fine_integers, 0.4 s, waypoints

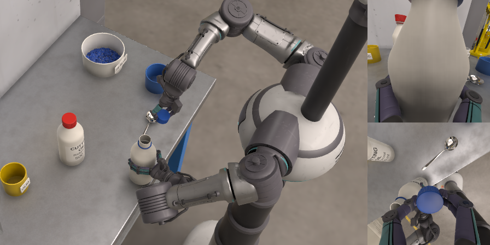R 324 33 209, 15 7 -99, -49 -86 -14, 28, tips 0 -19 95, 8 19 96, -8 21 96. L 341 108 94, 97 -25 -7, -25 -97 0, 55, tips 0 32 95, 8 -34 96, -8 -34 97. Camera 32 814 1335, 17 -57 -81, -89 -44 13
32388,3281,20922,-29276,7809,-2016,2828,0,-1940,9482,760,1923,9612,-760,2113,9621,34075,10766,9396,21679,-2754,20162,5520,0,3240,9514,760,-3395,9638,-760,-3424,9657

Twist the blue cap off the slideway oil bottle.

33261,-6046,17336,-29903,5601,-3525,1449,0,1560,7082,760,-1023,8124,-760,-1101,8021,35123,12742,10327,21571,-2923,20105,4092,0,-768,7916,760,351,8578,-760,288,8659
